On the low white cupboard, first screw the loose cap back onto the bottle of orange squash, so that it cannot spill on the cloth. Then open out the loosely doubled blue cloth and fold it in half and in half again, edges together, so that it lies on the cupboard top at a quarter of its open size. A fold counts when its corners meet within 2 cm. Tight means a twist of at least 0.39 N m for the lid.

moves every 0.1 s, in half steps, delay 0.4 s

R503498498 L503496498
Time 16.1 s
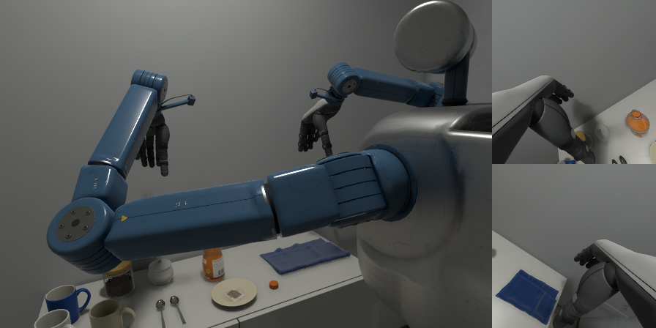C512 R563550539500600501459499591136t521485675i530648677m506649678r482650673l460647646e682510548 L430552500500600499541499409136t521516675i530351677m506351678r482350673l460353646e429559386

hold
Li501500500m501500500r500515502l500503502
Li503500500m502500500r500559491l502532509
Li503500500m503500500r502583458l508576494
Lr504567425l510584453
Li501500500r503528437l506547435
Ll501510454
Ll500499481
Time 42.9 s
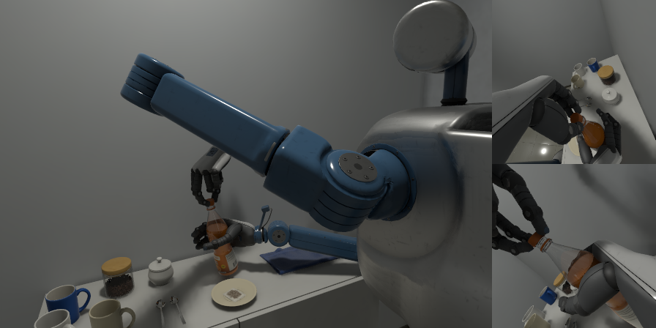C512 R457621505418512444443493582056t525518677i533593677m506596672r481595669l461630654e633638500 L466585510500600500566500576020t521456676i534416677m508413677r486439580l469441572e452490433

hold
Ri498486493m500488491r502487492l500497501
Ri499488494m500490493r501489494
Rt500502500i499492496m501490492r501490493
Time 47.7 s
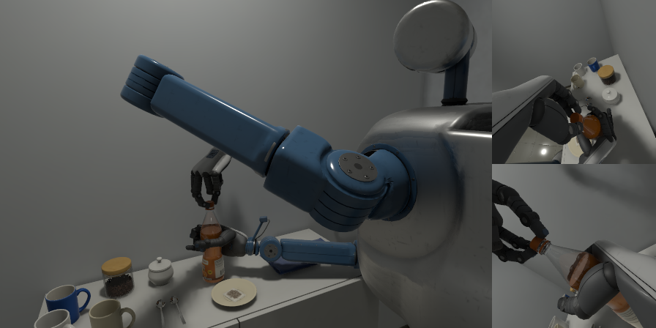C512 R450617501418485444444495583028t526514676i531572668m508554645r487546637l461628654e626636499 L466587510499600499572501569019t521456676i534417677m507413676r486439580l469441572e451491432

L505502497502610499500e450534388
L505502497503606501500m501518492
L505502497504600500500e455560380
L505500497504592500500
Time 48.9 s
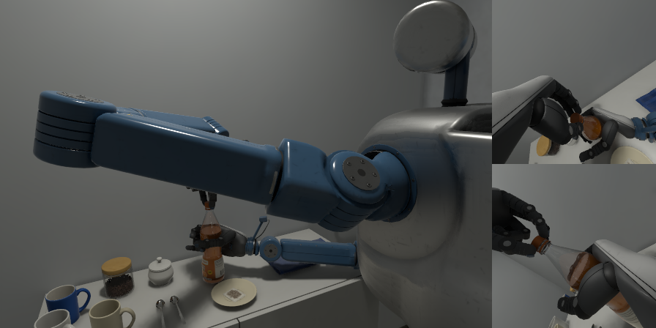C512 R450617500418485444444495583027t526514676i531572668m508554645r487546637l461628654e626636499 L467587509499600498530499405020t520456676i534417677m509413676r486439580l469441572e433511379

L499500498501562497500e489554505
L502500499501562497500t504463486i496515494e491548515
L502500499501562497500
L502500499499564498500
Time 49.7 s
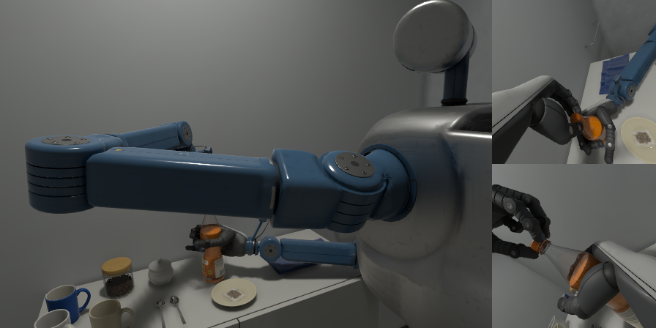C512 R450617500418485444444496583027t526514676i531572668m508554645r487546637l461628654e626636499 L466588509499600500444499417020t521456676i533417677m510413676r486439580l469441572e429526378

L501502502498594501500
L504500502498578501500
L504500502497542499500
hold
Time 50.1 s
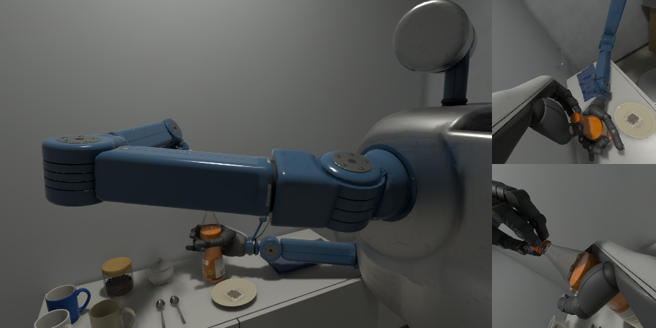C512 R450617500418486444444496583027t526514676i531572668m508554645r487546637l461628654e626636499 L466588509500600501409500458020t521456676i533416677m510413676r486439580l469441572e429526391

hold
L503500498
L503498501500500500500
hold
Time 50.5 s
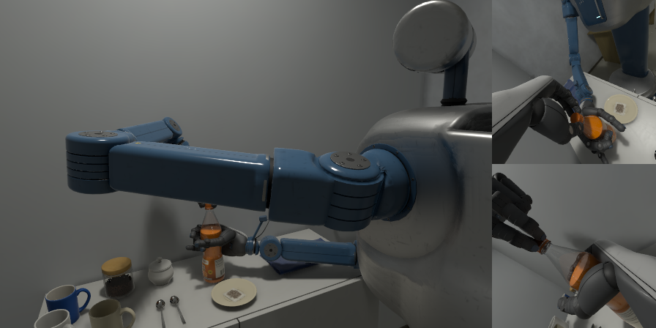C512 R450617500418485444444496583027t526514676i531572668m508554644r487546637l461628654e626636499 L466588509501600500400501493020t522456676i533416677m510413676r486439580l469441572e430526402

hold
hold
Lt502467488i498514495m499516493
Lt501485496i499507498m499507497
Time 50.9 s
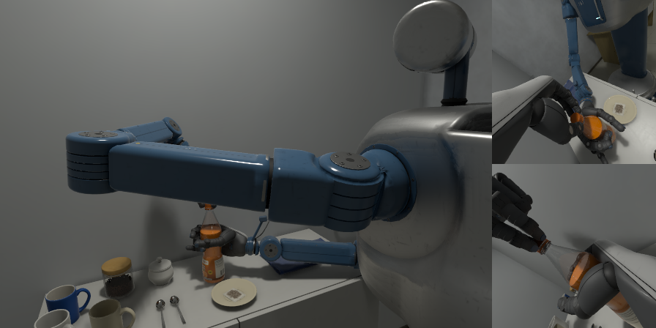C512 R450617500418485444444496583027t526514676i531572668m508554644r487546637l461628654e626636499 L466588509501600500400501493020t522456676i533416677m510413676r486439580l469441572e430526402

Lt500501500i499500500m500501500
Li499499500m500499500
Li499499500
Lt500500499i500499500m500499500
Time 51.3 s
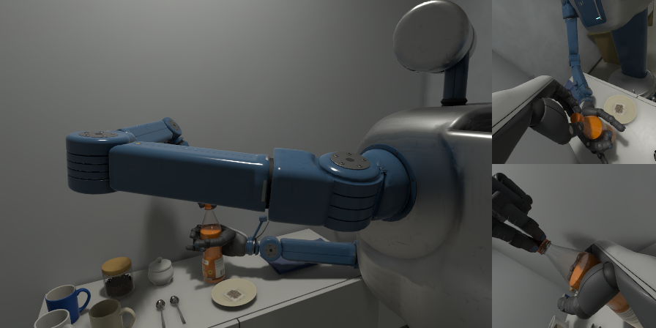C512 R450617500418485444444496583027t526514676i531572668m508554644r487546637l461628654e626636499 L466588509501600500400501493021t522457676i534416677m509412676r486439580l469441572e430526402

Lt500501500i500498500m501498500
Lt500505500i500493500m501494500r500501502l500501502
Lt499505500i500491500m500493500r501504505l499501502
Lt499503500m499496501r501503509l500501506
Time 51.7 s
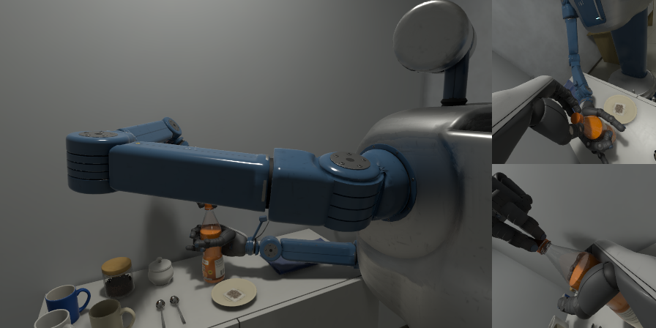C512 R450617500418485444444496583027t526514676i531572668m508554644r487546637l461628654e626636499 L466587509501600500400501493025t522459676i534414677m509411677r486439580l469441572e430526402

Lt499500500i500497500r500501506l502503509
L503498498499472503500i500500501r499500504
L503500498499432503500t500499500r499500503l500500502
L504498495500410500500l500500503e492502414
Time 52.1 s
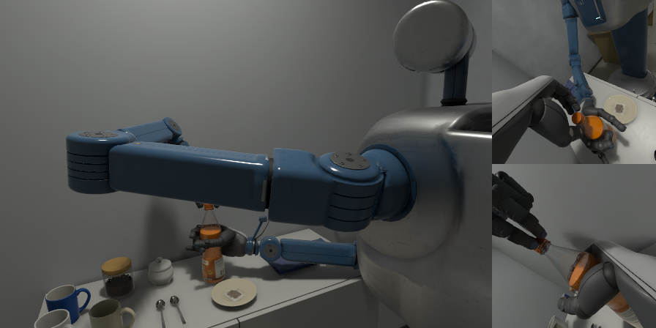C512 R450617500418486444444495583027t526514676i531572668m508554644r487546637l461628654e626637498 L466588509501600500400501493038t521464676i534405677m509404677r487443585l468442575e430526402

L504496495502410499500r500500503
L503494498504416500500r500500503l501500502
L504496500504424500500l501500501
L504496500504432500500
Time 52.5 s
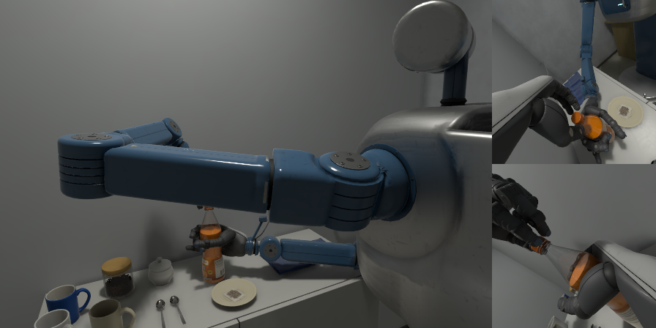C512 R450617500418486444445495583027t526514676i531572668m508554644r487546637l461628654e626637498 L466588509499600498410498456037t521463676i534405678m509404678r486443590l469444582e429527392

L506498499504434500500r500500501e503498458
L505498497503436501500
R504498500 L505496497503436501500
L503496498503436501500
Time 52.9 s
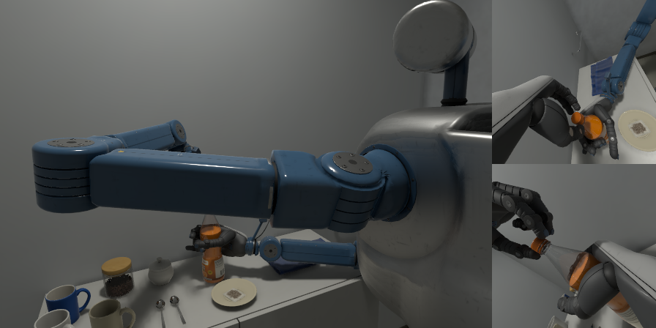C512 R450617500418486444444495583027t526514676i531572668m508554644r487546637l461628654e626636499 L466588509500600499451499413037t521463676i534405678m509404678r486443593l470444585e429527378

L504496500501436502500
L504498500501436502500
L504498500501434502500e497504530
L504498500501436502500e494518541
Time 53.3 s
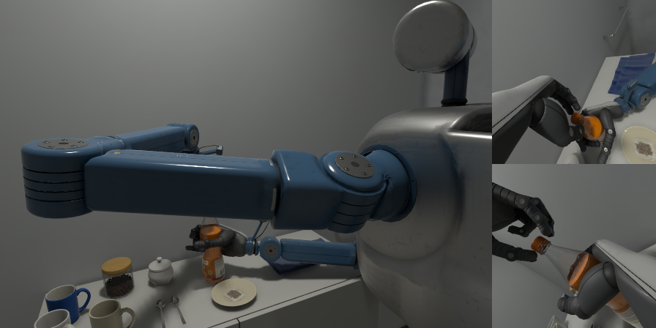C512 R450617500418486444444495583027t526514676i531572668m508554644r487546637l461628654e626636499 L466588509500600499489500401037t521463676i534405678m509404678r486443594l470444585e430527373

L504498500501458502500
hold
hold
hold
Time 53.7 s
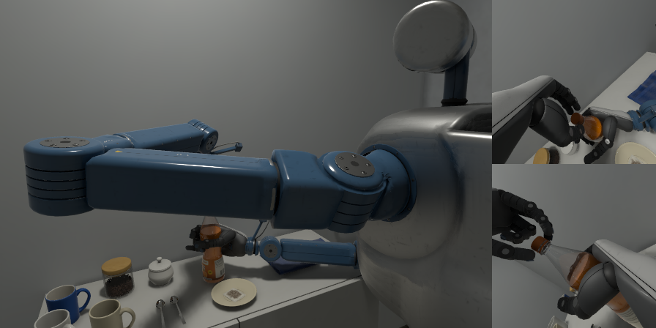C512 R450617500418486444444495583027t526514676i531572668m508554644r487546637l461628654e626636499 L466588509501600500534500406037t521463676i534405678m509404678r486443594l470444585e429528377

L503498498498500501500t500497500i500505499m500503500
Lt500496500i500506499m500504500
Lt500496500i500506500m500504500
Lt500497500i500504500m500504500
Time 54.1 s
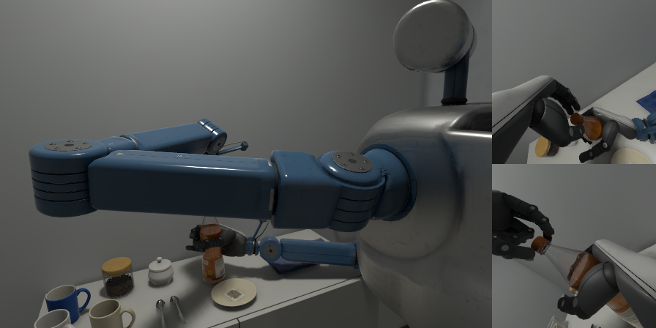C512 R450617500418486444444495583027t526514676i531572668m508554644r487546637l461628654e626636499 L466588509500600501541501409036t521463676i534405678m509405678r486443594l470444585e429528379

Lt500502500i500504500m500504500
Lt500502500i500505500m500504500
Li500499500m500505500
Li500499500m500505500
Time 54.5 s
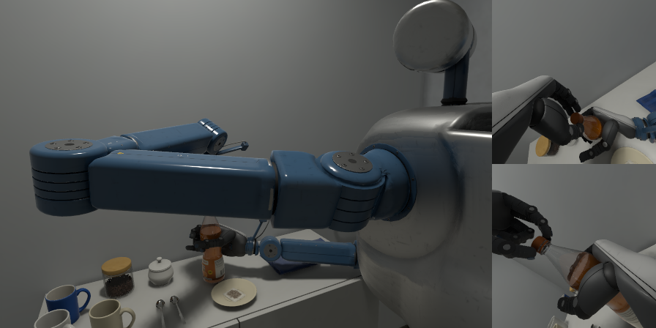C512 R450617500418486444444495583027t526514676i531572668m508554644r487546637l461628654e626636499 L466588509500600500541500409027t521459676i534412678m509410678r486443594l470444585e429528379

Lt501493499i499504499m500502499
Lt502481495i498511497m499507496r500500496l500500497
Lt502476493i498513496m499510495l501500496
Lt502474492i498514496m499512495r500500496
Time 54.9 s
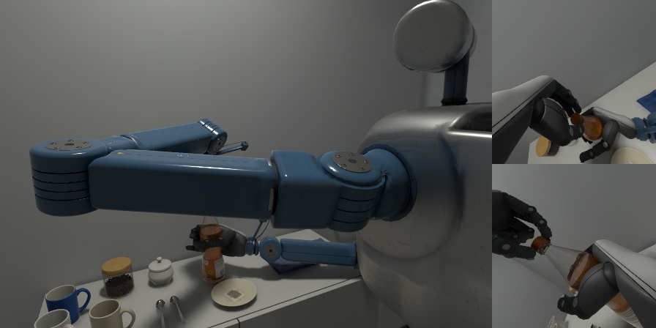C512 R450617500418486444445495583027t526514676i531572668m508554644r487546637l461628654e626636498 L466588509500600500541500409027t521461676i534413678m509414678r486443594l470444585e429528380

L503496498500516500500r500500496l501499496
L503496498500544500500t502474492i497514495m500513494r500500496
L502498499500564500500t503472491i497515494m500513494r500499496l500499497
L501498497500568500500t503468489i497517493m500515493r500499496l500499497
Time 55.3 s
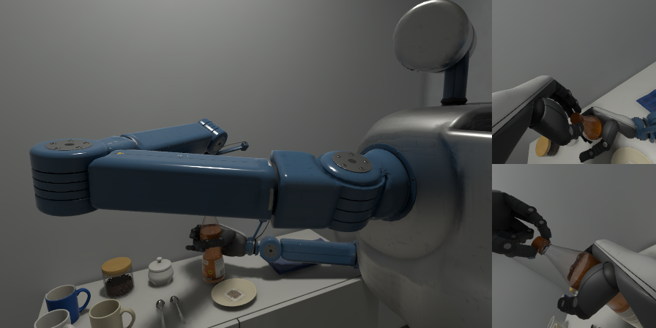C512 R450617500418486444444494583027t526514676i531572668m508554644r487546637l461628654e626636499 L466588509500600500541500409021t521458676i534416678m508414677r486443590l470444581e429528379

L502496499500566500500t504463486i497519493m499517492r500499496l500499497
L502496499502564499500t503463486r499499496l500499497
L502496499501560497500i496519493l500499497
L503496498499558498500t498464487r499498498e498502520
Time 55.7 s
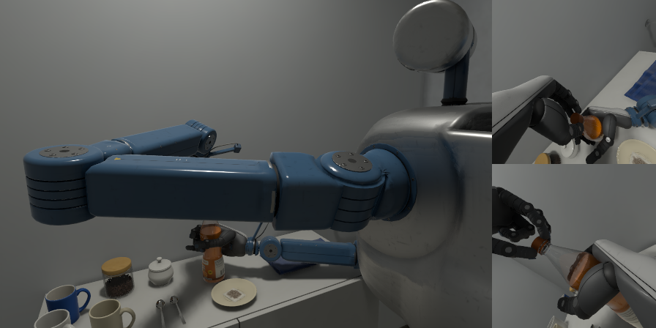C512 R450617500418486444444494583027t526514676i531572668m508554644r487546637l461628654e626636499 L466588509499600499504499400021t522458676i534417678m509415677r486442585l470443577e429531375

L504496500500560500500
L504496500500560500500t494464487i496521492m500514494r500498499
L503498498499560498500e498498543
L503498498499560498500t490465486r500498499
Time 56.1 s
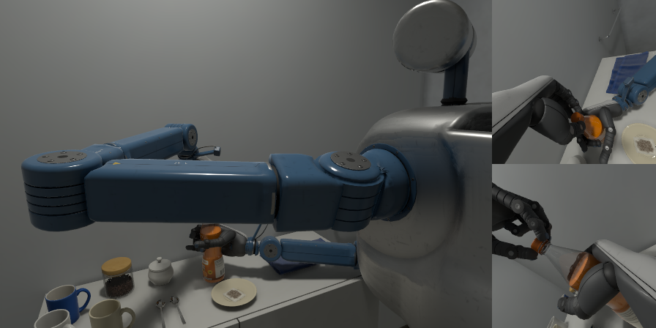C512 R450617501418486445445494583028t526514676i531572668m508554644r487546637l461628654e626636498 L466588509499600500458499409019t528456676i534415678m507417676r486441580l469441573e429532375

L503498498500556500500
L503498498498542501500t486465486i495523491m501511494
L503498498498530501500t484466486
L503496498498522501500
